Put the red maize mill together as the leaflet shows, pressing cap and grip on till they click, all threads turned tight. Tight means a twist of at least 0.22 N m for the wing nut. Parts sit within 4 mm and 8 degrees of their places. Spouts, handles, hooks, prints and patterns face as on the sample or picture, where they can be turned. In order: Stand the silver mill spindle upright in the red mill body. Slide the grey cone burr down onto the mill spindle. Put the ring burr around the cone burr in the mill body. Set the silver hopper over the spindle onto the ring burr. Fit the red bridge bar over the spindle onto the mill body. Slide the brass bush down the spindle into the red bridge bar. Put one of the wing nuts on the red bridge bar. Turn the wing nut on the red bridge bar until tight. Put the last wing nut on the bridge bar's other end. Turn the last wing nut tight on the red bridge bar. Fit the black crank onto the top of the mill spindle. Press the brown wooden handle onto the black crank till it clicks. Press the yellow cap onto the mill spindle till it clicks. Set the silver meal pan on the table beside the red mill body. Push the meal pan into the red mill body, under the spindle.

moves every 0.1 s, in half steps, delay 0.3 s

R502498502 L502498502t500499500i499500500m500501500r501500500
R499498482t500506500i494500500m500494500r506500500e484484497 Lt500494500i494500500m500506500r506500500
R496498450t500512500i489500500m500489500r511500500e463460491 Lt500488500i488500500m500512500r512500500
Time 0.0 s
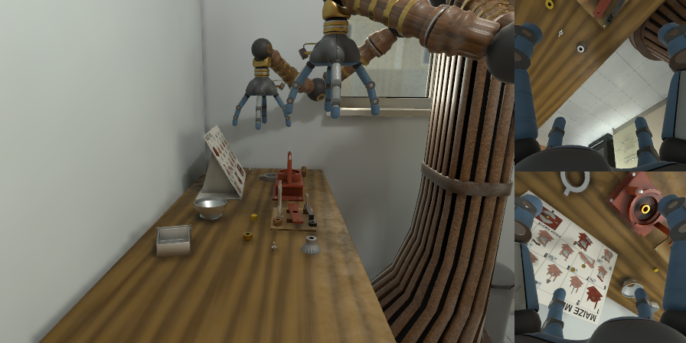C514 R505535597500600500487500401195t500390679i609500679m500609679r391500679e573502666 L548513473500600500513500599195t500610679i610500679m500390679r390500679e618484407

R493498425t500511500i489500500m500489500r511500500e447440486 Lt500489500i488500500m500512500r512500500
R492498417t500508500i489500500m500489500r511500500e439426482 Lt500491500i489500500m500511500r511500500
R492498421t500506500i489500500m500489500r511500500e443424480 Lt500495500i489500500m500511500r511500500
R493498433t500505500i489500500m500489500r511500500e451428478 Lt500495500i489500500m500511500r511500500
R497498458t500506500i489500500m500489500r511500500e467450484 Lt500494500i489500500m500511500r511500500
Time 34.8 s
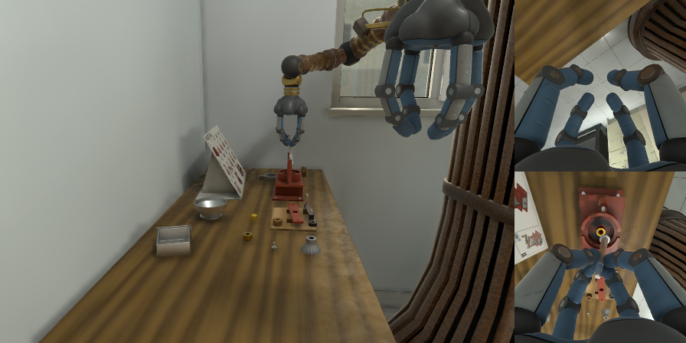C514 R532552578500600500568500427005t500487677i510509675m497512678r489493677e605462650 L561513374500600500491500600036t500528679i527500679m500473679r473500679e643484325

R502510498500518502500t499508495i494491497m504489493r509504494
R504514498500522504500t499508495i492492496m501489494r508503495
R504514500500522502500t499508495i490493494m499490494r508502495
R504512500502522502500
R504512500502522502500i490492495
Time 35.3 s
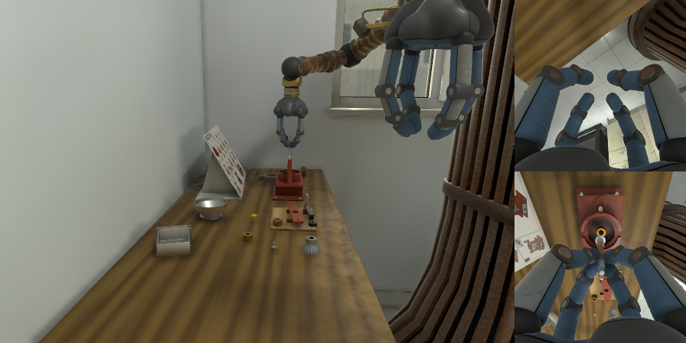C514 R532554578499600500560501420005t500486678i514505678m502511678r491497676e606466650 L561513374500600500491500600036t500528679i527500679m500473679r473500679e643484325

R502512500500514502500
R502512500i491491495m499491495
R502514500
R502514500i490490495m499492496
R502520500
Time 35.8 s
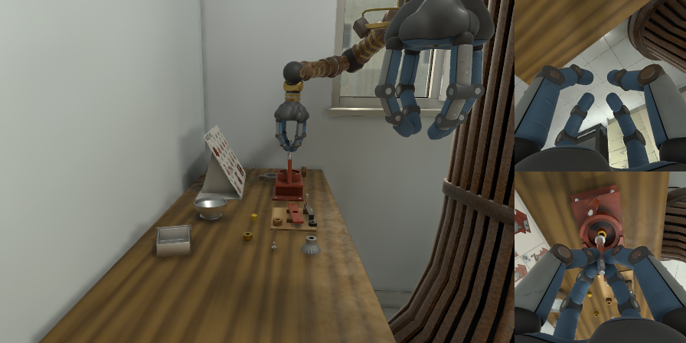C514 R532558578497600501547502412005t500486678i514504678m501511678r491497676e608470649 L561513374500600500491500600036t500528679i527500679m500473679r473500679e643484325

R502526502
R500528502i489490494m499494497r507501496
R500524502
R502518502m502495497
Ri487496493m504495497r506499497
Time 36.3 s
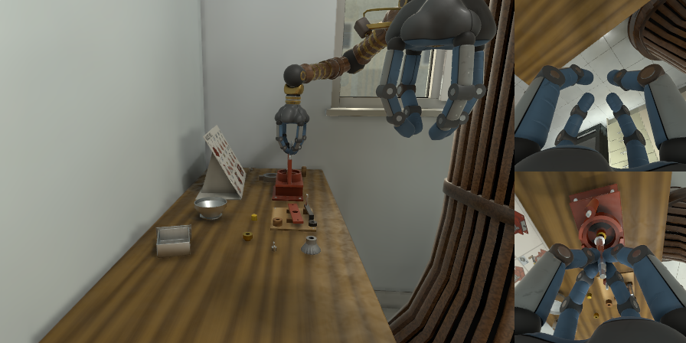C514 R533561578497600501547502412004t500487677i516501679m499510677r492498675e608472648 L562513374500600500491500600036t500528679i527500679m500473679r473500679e643484325

hold
hold
R502502500t500508496i485498492m504494497r506498497
R502496500500500498500
R498494498504500494500t501509495i483498490m505494497r507497496
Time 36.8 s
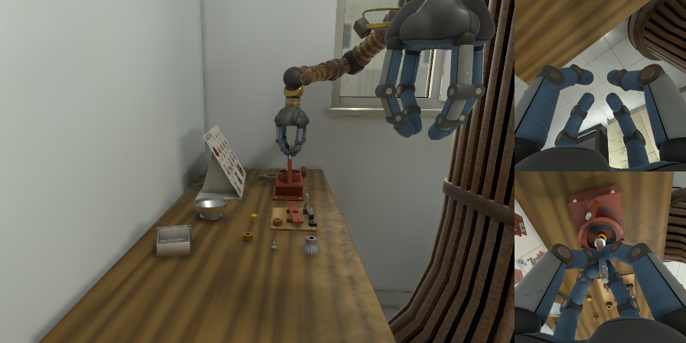C514 R533562578497600501547502412004t500487677i517498679m499511677r492498675e608472648 L561513374500600500491500600036t500528679i527500679m500473679r473500679e643484325

R496494496507500490500
R496494494507500488500t501507496i483499490r507496496
R496494496507500488500
Rt501507496i483498490m504492496r509502495
R502496498502500498500
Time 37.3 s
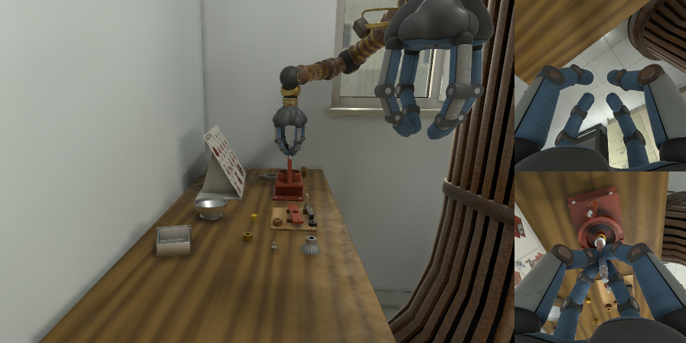C514 R532561577504600505547503412004t500487677i517498679m500511678r492498676e601471647 L561513374500600500491500600036t500528679i527500679m500473679r473500679e643484325

R504498500i482499489m505493496
Ri482499490r507501496
Rt500507496r507500496
Rr507499495
R500498500498500500500
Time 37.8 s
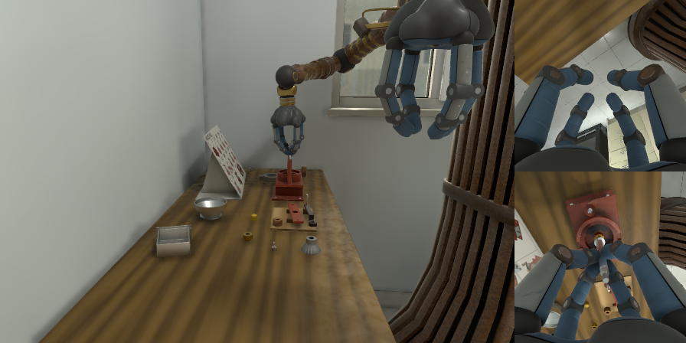C514 R532561577507600507547503412004t500488677i518497679m501511678r493500675e598471646 L561513374500600500491500600036t500528679i527500679m500473679r473500679e643484325

R498500502496500498500i482501489m503493496
R500502502496500498500
R502504500
R502506500498500500500m502493496r508497496
R502510500
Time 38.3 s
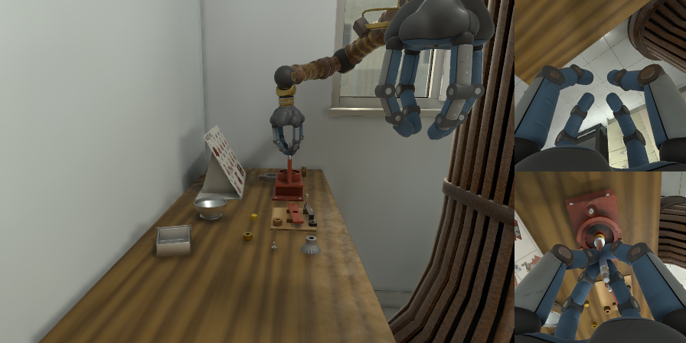C514 R531561577508600505547501412004t500488677i518498679m501512678r492501675e598471646 L561513374500600500491500600036t500528679i527500679m500473679r473500679e643484325

R502514500
R502516500t501507496i482502489
R502514500t501507496r508500495
R502512500
R502510500
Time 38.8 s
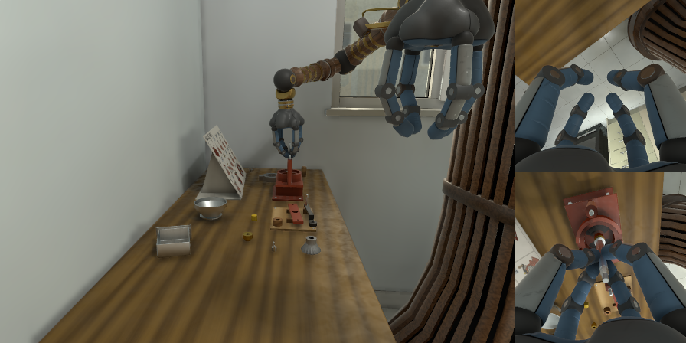C514 R531564577508600504547500412004t500488677i518498679m501511678r493500676e599472645 L561513374500600500491500600036t500528679i527500679m500473679r473500679e643484325

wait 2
Rt501505497i486501492m501494497r506499496
Rt500502499i495500498m500498499r502500499
R504500500t500499500i501500500m500501500r499500500
Rt500499500i501500500m500501500r499500500
Rt500498500i501500500m500502500r498500500
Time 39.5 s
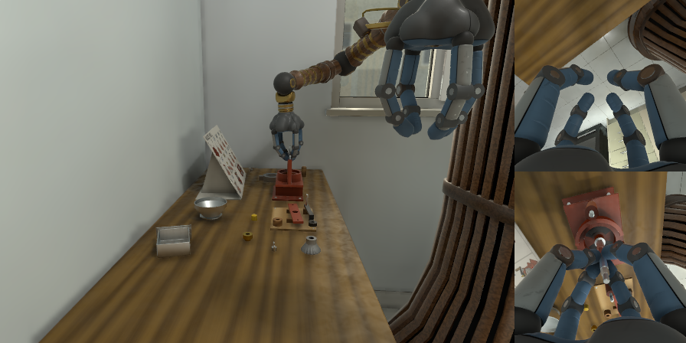C514 R531567577508600504547500412004t500488677i518498679m501512678r493500675e599474645 L561513374500600500491500600036t500528679i527500679m500473679r473500679e643484325

Rt500497500i502500500m500502500r497500500
Rt500493500i505500499m500507500r492500501
Rt500487501i510501499m500513500r485500502
Rt500486502i512501500m499515501r482500503
Rt500490501i508501500r485500502
Rt500495501r491500502
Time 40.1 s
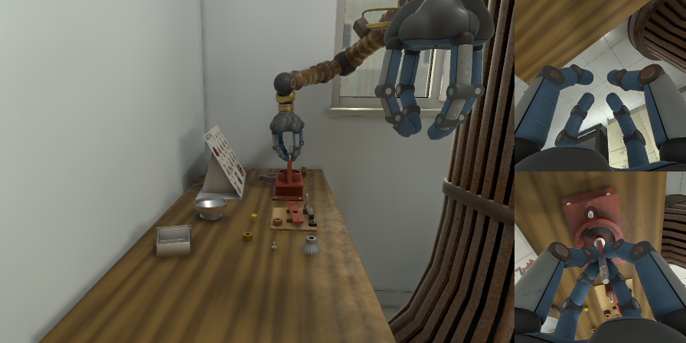C514 R531567577508600504547500412013t500484677i521498679m501516678r489500675e599474645 L561513374500600500491500600036t500528679i527500679m500473679r473500679e643484325

Rm500503500
hold
R504498502500500504500
R506496504498500506500
R508494505495500508500
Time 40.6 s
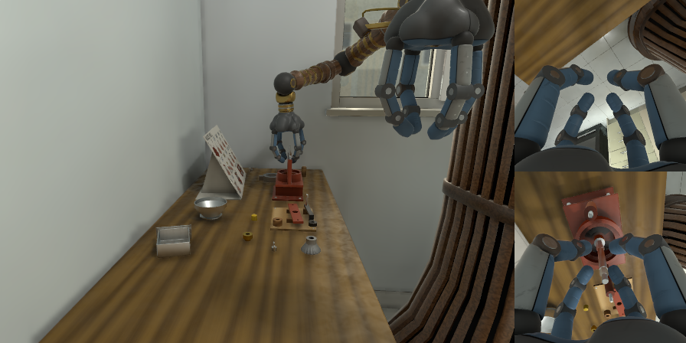C514 R531567577508600504547500412042t500469679i532499679m500531679r470500679e599474645 L561513374500600500491500600036t500528679i527500679m500473679r473500679e643484325

R508488505495500508500
R506474502
R502458500r499500500
R502438500
R502424494
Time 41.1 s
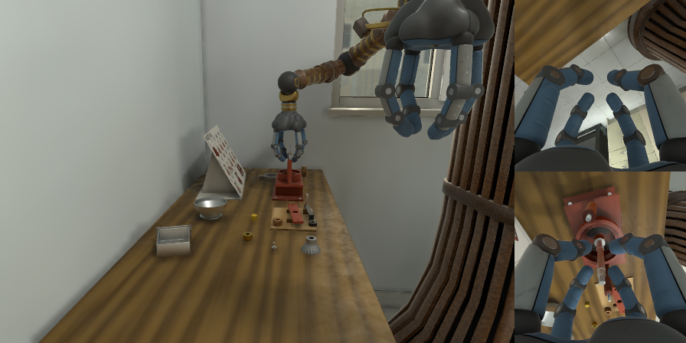C514 R532565578503600502547500412043t500469679i532499679m500532679r469500679e605473647 L561513374500600500491500600036t500528679i527500679m500473679r473500679e643484325

R502428468
R505446438500500500500
R504484416
R503518404498502500500
R503534402
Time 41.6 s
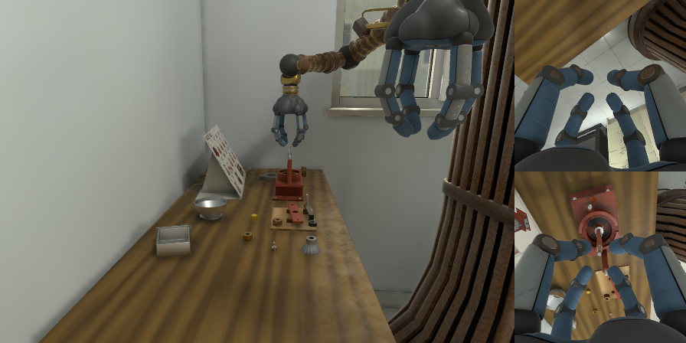C514 R532549575502600502547500412043t500469679i532499679m500532679r469500679e602467649 L561513374500600500491500600036t500528679i527500679m500473679r473500679e643484325

R505536404500502502500
R507536402
R505534402
R505534404498502502500
R505536404
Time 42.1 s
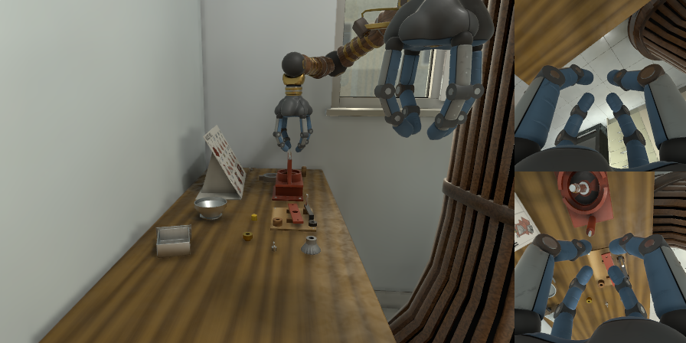C514 R533552550502600501546500411043t500469679i532499679m500532679r469500679e585476639 L561513374500600500491500600036t500528679i527500679m500473679r473500679e643484325

R505536404
R505534404
R505534404498502502500
R505536404
R505536404498502502500
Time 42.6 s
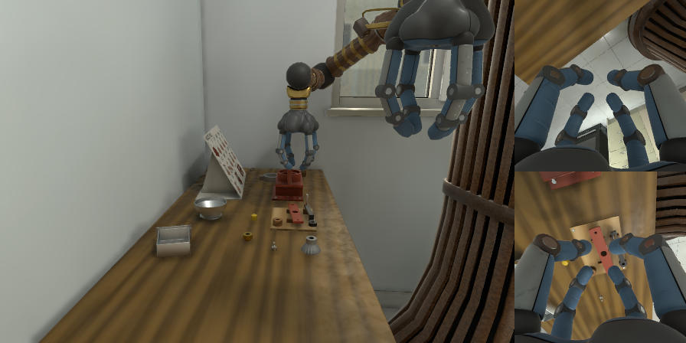C514 R534562523501600501545500411043t500469679i532499679m500532679r469500679e568489620 L561513374500600500491500600036t500528679i527500679m500473679r473500679e643484325

R505534404
R505534406
R505536406498502502500
R505536406
R503534406
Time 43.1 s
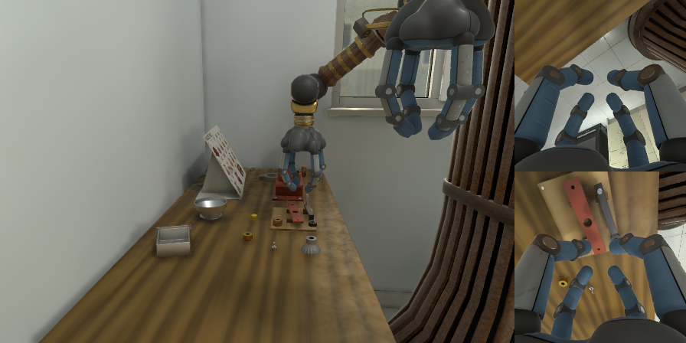C514 R535573496501600501543500410043t500469679i532499679m500532679r469500679e557501597 L561513374500600500491500600036t500528679i527500679m500473679r473500679e643484325

R502530412
R504528420e484510423
R501524434498500504500
R502518446
R501512462
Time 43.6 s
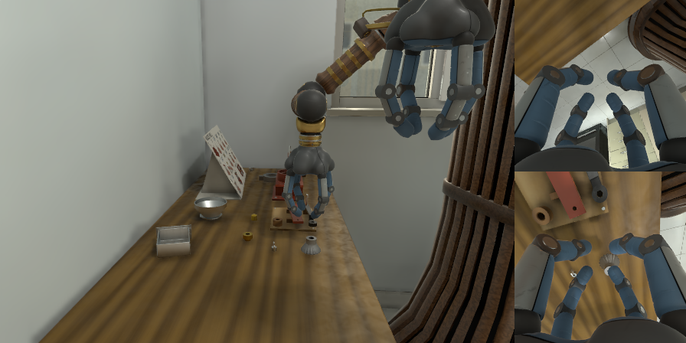C514 R536583468501600501542500409043t500469679i532499679m500532679r469500679e550509568 L561513374500600500491500600036t500528679i527500679m500473679r473500679e643484325

R502508474
R501504488
hold
R500498502
hold
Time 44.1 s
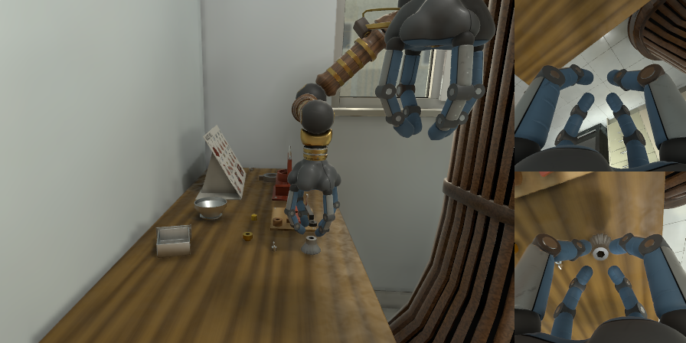C514 R536588456500600501542501409043t500469679i532499679m500532679r469500679e549510559 L561513374500600500491500600036t500528679i527500679m500473679r473500679e643484325

hold
hold
hold
R502498504
hold
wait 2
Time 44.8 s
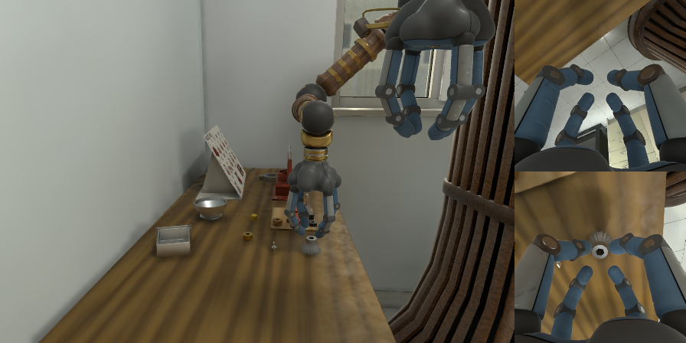C514 R536588455500600500542500409043t500469679i532499679m500532679r469500679e549510559 L561513374500600500491500600036t500528679i527500679m500473679r473500679e643484325

R500518502
R500538500
R502538500
R502526502500500500500
R502514504
hold
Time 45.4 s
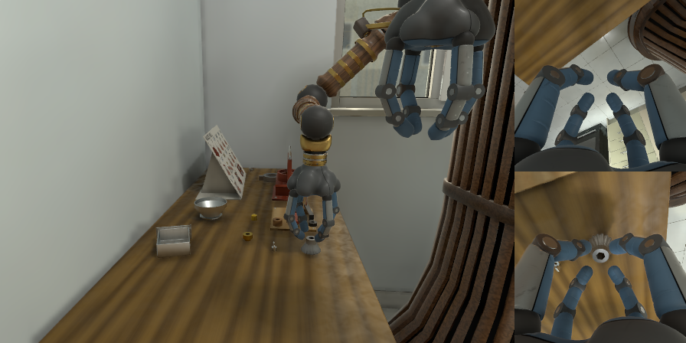C514 R536592455500600500542500409043t500469679i532499679m500532679r469500679e550511558 L561513374500600500491500600036t500528679i527500679m500473679r473500679e643484325

hold
hold
Rt500506500i495501500m500494500r506500500
Rt500512500i489501500m500488500r511500500
Rt500513500i488500500m500487500r512500500
Rt500506500i488500500m500492500
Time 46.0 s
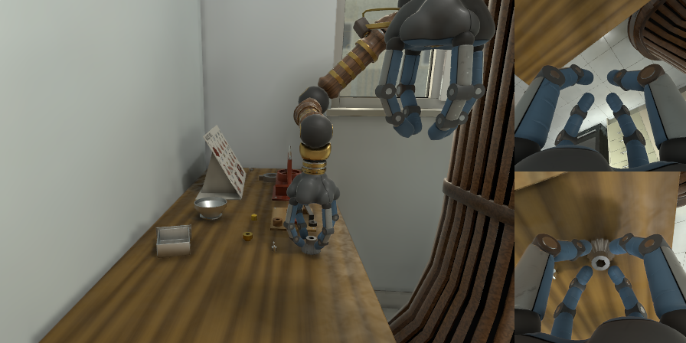C514 R536596455500600500542500409043t500469679i532499679m500532679r469500679e551512558 L561513374500600500491500600036t500528679i527500679m500473679r473500679e643484325

Rt500503499i498500499m500493499r503500499
Rt500505497i494500496m500492496r507500496
Rt500510495i487500492m500486492r514500492
Rt500514492i481500489m500481488r519500489
R502490504t500513493i482500490
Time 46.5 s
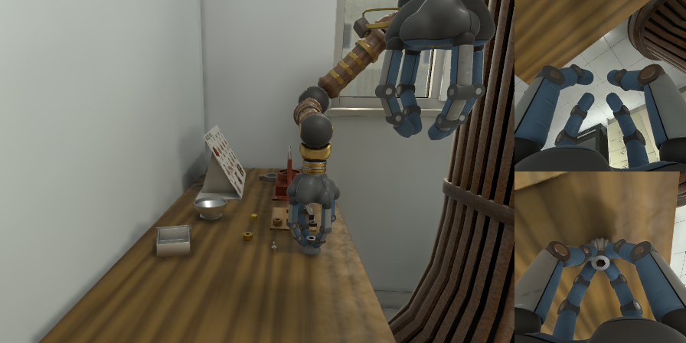C514 R536596455500600500542500409022t500480680i522500680m500521680r478500680e551512558 L561513374500600500491500600036t500528679i527500679m500473679r473500679e643484325

R501476510
R500464528500498500500m499482490
R502462554500496500500e494484552
R500458578500494500500e499480574
R497454592500494500500e504476585
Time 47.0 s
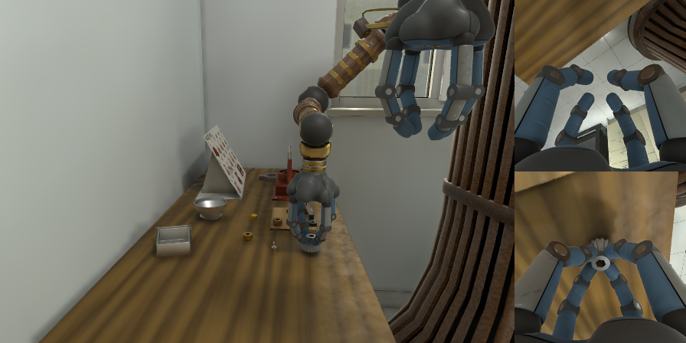C514 R536594456500600500542500409019t500481679i522500679m500520679r479500679e551512559 L561513374500600500491500600036t500528679i527500679m500473679r473500679e643484325

R499454600500494498500e510472589
R499454600500494498500
R499454600502492498500
R499454600502492498500
R499454600502494498500
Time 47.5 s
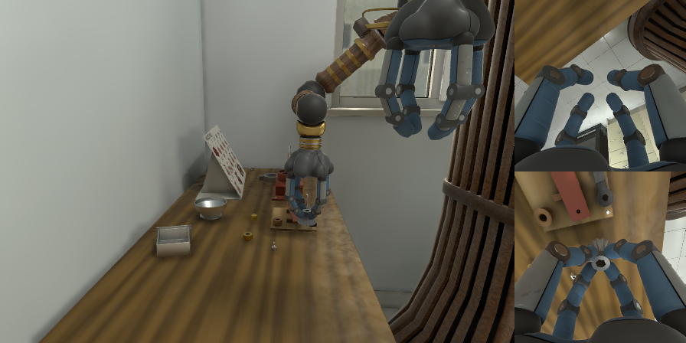C514 R535582479500600499547500412019t500481679i522500679m500520679r479500679e553505585 L561513374500600500491500600036t500528679i527500679m500473679r473500679e643484325

R499454600502494500500
R499454602500494500500
R497454602500494498500
R499454602502494498500
R499454600502494498500
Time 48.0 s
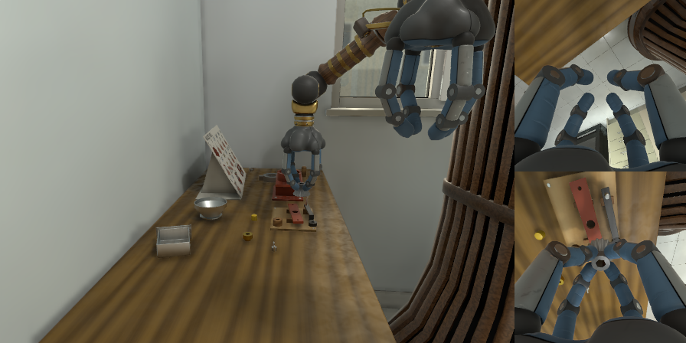C514 R534571503500600500552500415019t500481679i522500679m500520679r479500679e559496605 L561513374500600500491500600036t500528679i527500679m500473679r473500679e643484325

R499456598502494500500
R499456598500492500500
R499454600500492498500
R499454600502494498500
R497454600502494500500
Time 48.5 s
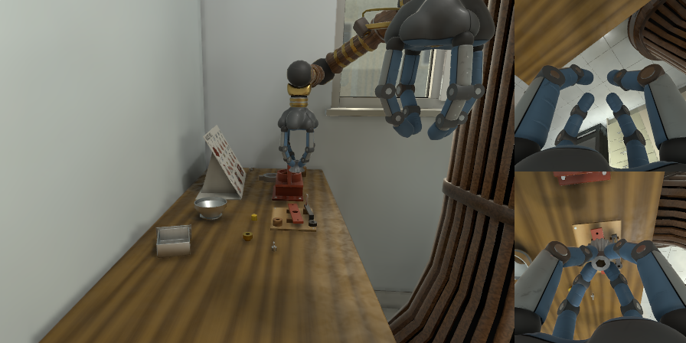C514 R533559531500600500557500418019t500481679i522500679m500520679r479500679e572482628 L561513374500600500491500600036t500528679i527500679m500473679r473500679e643484325

R499454598500494500500
R499458596500494500500
R499462590500494500500
R500472580
R499486566502496500500
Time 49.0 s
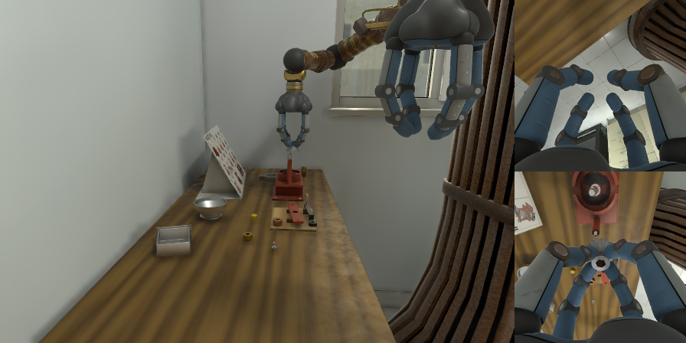C514 R533547558500600500563500422019t500481679i522500679m500520679r479500679e590466645 L561513374500600500491500600036t500528679i527500679m500473679r473500679e643484325

R501502542
R501518518
R502520502
R502508498
Rr517500491
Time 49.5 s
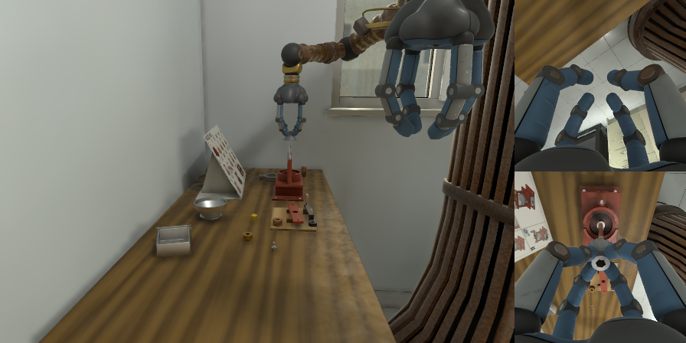C514 R532542578500600500566500425019t500481679i522500679m500520679r479500679e605458651 L561513374500600500491500600036t500528679i527500679m500473679r473500679e643484325

hold
hold
hold
hold
R502498498
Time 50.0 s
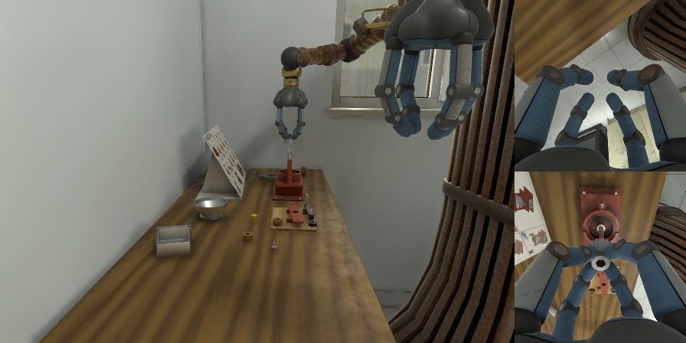C514 R532544578500600500566500425019t500481679i522500679m500520679r479500679e605459651 L561513374500600500491500600036t500528679i527500679m500473679r473500679e643484325

hold
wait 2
R504504498
R506510498
R504512498502502498500
R502514500
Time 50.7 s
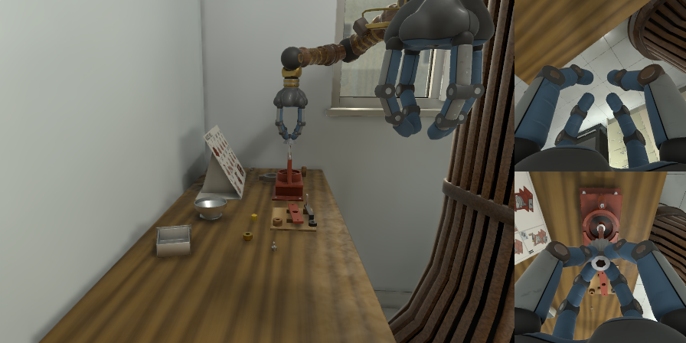C514 R532545578500600500566500425019t500481679i522500679m500520679r479500679e604459651 L561513374500600500491500600036t500528679i527500679m500473679r473500679e643484325

R502522500500500500500
R502530500
R502540500
R502546500
R504550500
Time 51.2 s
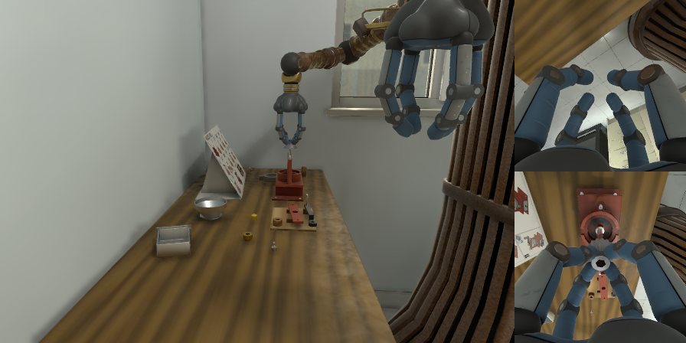C514 R532550578501600501565500424019t500481679i522500679m500520679r479500679e604461650 L561513374500600500491500600036t500528679i527500679m500473679r473500679e643484325

R502546500
R502538500
R502528500
R504518498
R502512500
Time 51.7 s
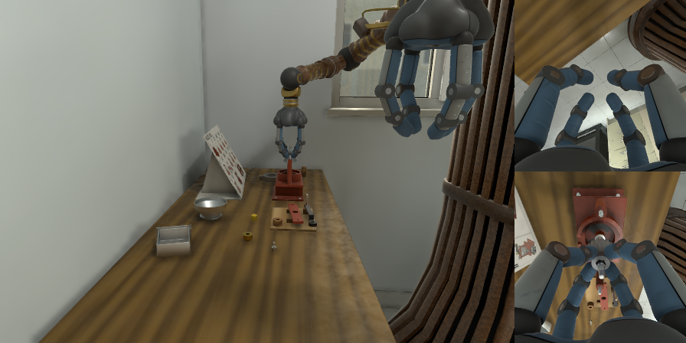C514 R532563578501600501565500424019t500481679i522500679m500520679r479500679e604468648 L561513374500600500491500600036t500528679i527500679m500473679r473500679e643484325

R502514500
R502518500
R502522500
R502524500
R502522500i482499490m498482489r516501491
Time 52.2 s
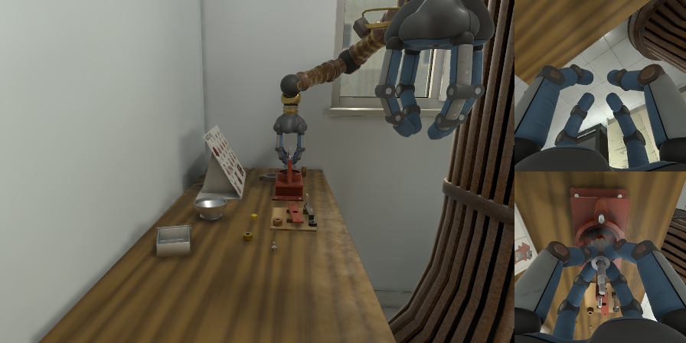C514 R532569578501600501565500424019t500481679i522500679m500520679r479500679e604472647 L561513374500600500491500600036t500528679i527500679m500473679r473500679e643484325

R502518500
hold
R504500498
hold
hold
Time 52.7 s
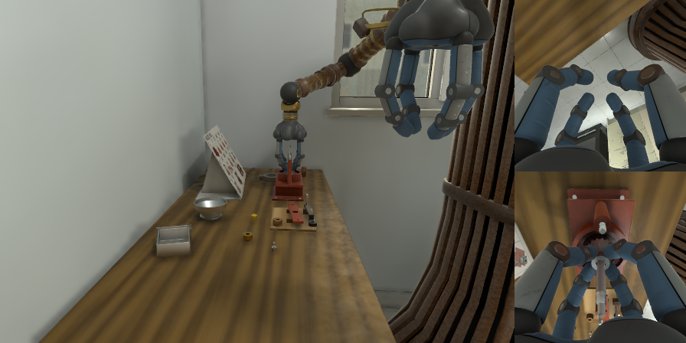C514 R532576578501600501565500424019t500481679i522500678m500520679r479500679e604475646 L561513374500600500491500600036t500528679i527500679m500473679r473500679e643484325

R502498500
hold
R502500500t500509495i488499493m499487493r512501494
Rt500503498i496500498m500496498r504500498
R502498498t500499500i501500500m500501500r499500500
Rt500499500i501500500m500501500r499500500
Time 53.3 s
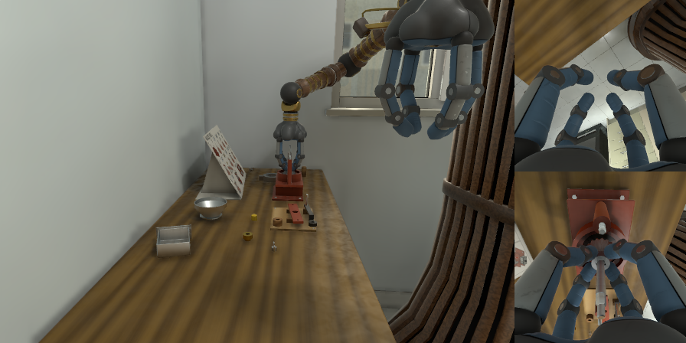C514 R532576578500600501565500424019t500481679i522500678m500520679r479500679e604475646 L561513374500600500491500600036t500528679i527500679m500473679r473500679e643484325

Rt500498500i502500500m500502500r498500500
Rt500498500i502500500m500502500r498500500
Rt500493500i506500500m500506500r494500500
Rt500488500i511500500m500511500r489500500
Rt500484500i515500500m500515500r484500500
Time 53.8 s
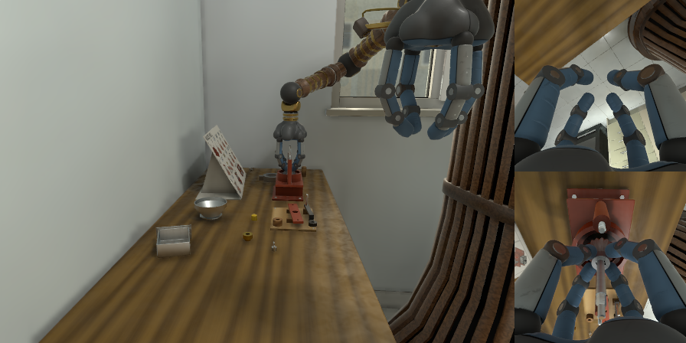C514 R532575577501600501565500424024t500479679i524500679m500522679r477500679e604475646 L561513374500600500491500600036t500528679i527500679m500473679r473500679e643484325

Rt500483500i518500500m500518500r482500500
Rt500483500i519500500m500519500r481500500
Rt500483500i519500500m500519500r481500500
Rt500485500i516500500m500516500r485500500
Ri508500500
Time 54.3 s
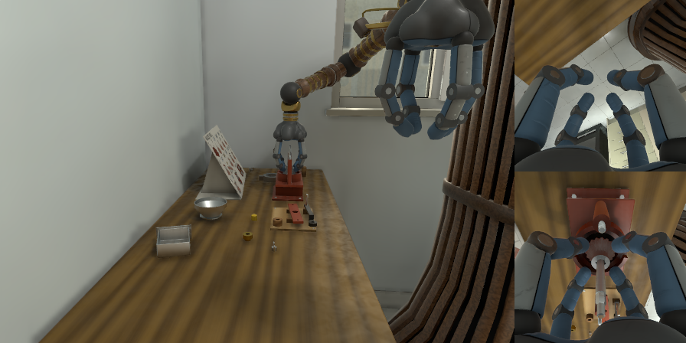C514 R532576577501600501565500424057t500461679i539500679m500537679r462500679e604475646 L561513374500600500491500600036t500528679i527500679m500473679r473500679e643484325

hold
hold
hold
hold
R502496500
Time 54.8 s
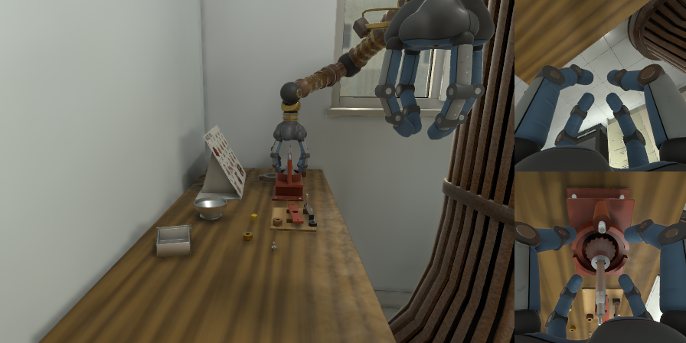C514 R532576577501600501565500424099t500441679i559500679m500559679r441500679e604475646 L561513374500600500491500600036t500528679i527500679m500473679r473500679e643484325

R502494500
R502488500
R502472500500504500500
R502454500500510500500
R502432502500520500500
R502416502500528500500
R499406510500534500500
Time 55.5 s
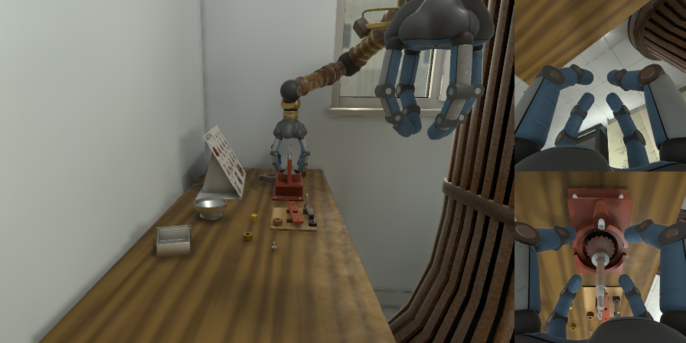C514 R532571577501600501564500423099t500441679i559500679m500559679r441500679e605473647 L561513374500600500491500600036t500528679i527500679m500473679r473500679e643484325

R494408524500538500500
R486434555498538500500
R478470583498538500500
R475506596500538498500
R475530598500538500500e524506502
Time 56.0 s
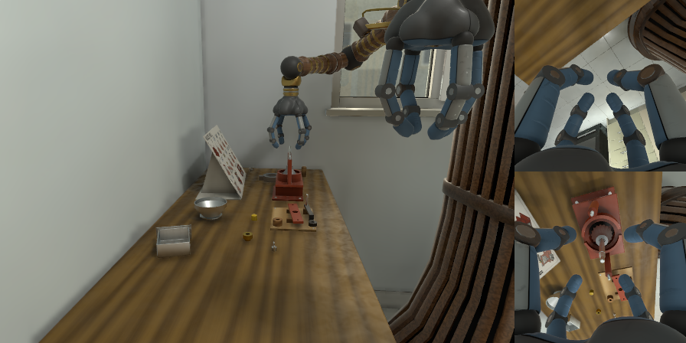C514 R532550580500600501541501409099t500441679i559500679m500559679r441500679e608467650 L561513374500600500491500600036t500528679i527500679m500473679r473500679e643484325

R473540596500538500500
R475542594502538500500
R478548589502538502500
R480558583502536502500
R483572573502536502500
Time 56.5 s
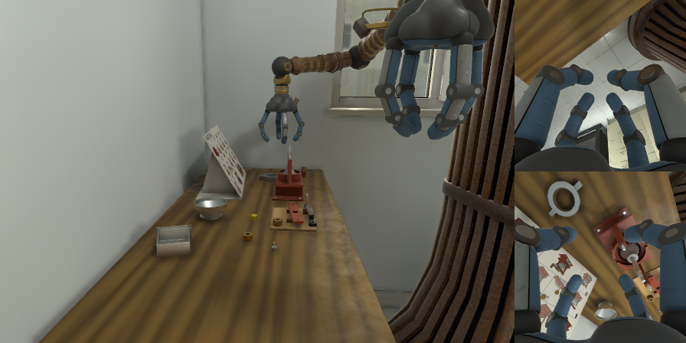C514 R525552605501600499506499400099t500441679i559500679m500559679r441500679e616467651 L561513374500600500491500600036t500528679i527500679m500473679r473500679e643484325

R486582557502538502500
R491588539502536502500
R494586522502532500500e490546477
R499574508504526500500e489538479
R502560500504520502500e493534481
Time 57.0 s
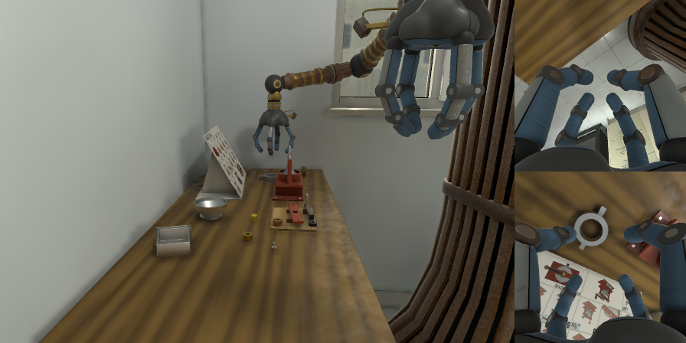C514 R519570626501600499471499404099t500441679i559500679m500559679r441500679e618477648 L561513374500600500491500600036t500528679i527500679m500473679r473500679e643484325

R502544498502512502500
R502528498502506502500
R502514498
hold
R502498500500500500500
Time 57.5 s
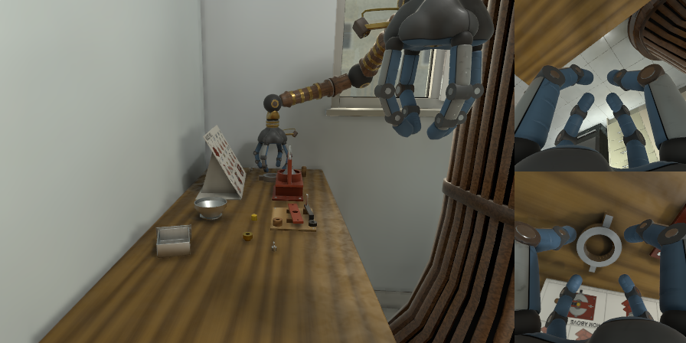C514 R518589630501600500450500414099t500441679i559500679m500559679r441500679e616488642 L561513374500600500491500600036t500528679i527500679m500473679r473500679e643484325

hold
R500502500
R500516500
R500528500
R502530500
R502522500
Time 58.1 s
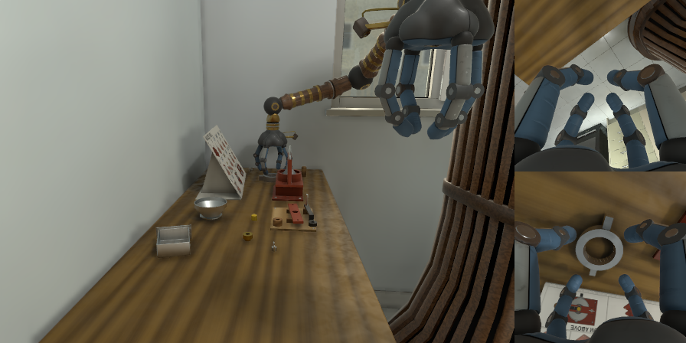C514 R518591629500600500449500414099t500441679i559500679m500559679r441500679e616489642 L561513374500600500491500600036t500528679i527500679m500473679r473500679e643484325

R502510500
hold
R502498498
hold
Rt500504500i497500500m500496500r503500500
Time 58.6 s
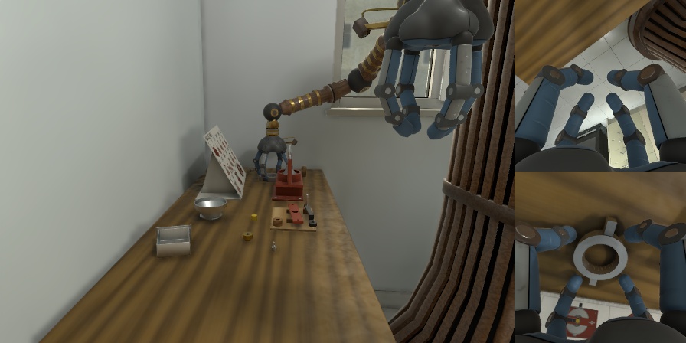C514 R518597630500600500449500414099t500441679i559500679m500559679r441500679e615492640 L561513374500600500491500600036t500528679i527500679m500473679r473500679e643484325

Rt500509500i491500500m500491500r509500500
Rt500513500i488500500m500488500r512500500
Rt500511500i488500500m500488500r512500500
Rt500503499i496500499m500496499r504500499
Rt500507497i491500497m500491497r509500497
Rt500513494i482500493m500482493r517500493
